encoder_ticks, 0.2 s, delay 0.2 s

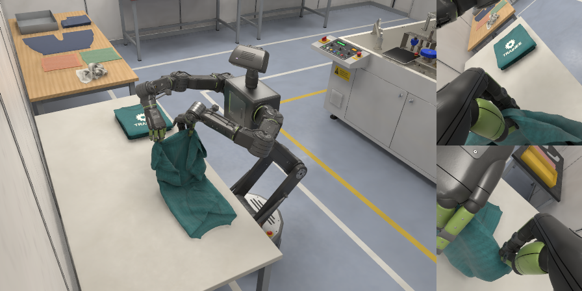R joints 107 -4 -85 35 -56 83 130, 549 95 305, 1 -2 -100, -6 100 -2, 0, tips 16 45 124, 22 50 126, 7 52 127, -13 47 121, -28 49 109. L joints 110 48 -88 104 129 -65 -31, 414 87 294, 0 -12 -99, -6 99 -12, 0, tips 16 -31 123, 21 -45 124, 5 -44 124, -12 -47 122, -28 -103 103. Torso joints 369. Base. Camera 993 1447 1274, -39 -71 -58, -88 47 2
3265,2000,1085,2448,1414,2989,3523,0,16,45,124,22,50,126,7,52,127,-13,47,121,-28,49,109,3301,2598,1045,3231,3519,1312,1691,0,16,-31,123,21,-45,124,5,-44,124,-12,-47,122,-28,-103,103,369,0,0,2048

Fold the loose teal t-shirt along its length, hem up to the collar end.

3266,1979,1085,2420,1414,2991,3517,0,21,83,101,18,24,112,5,37,118,-13,48,122,-28,48,109,3298,2611,1050,3232,3521,1303,1682,0,17,-41,120,20,-37,120,4,-43,122,-12,-47,122,-28,-103,103,369,0,-8,2048
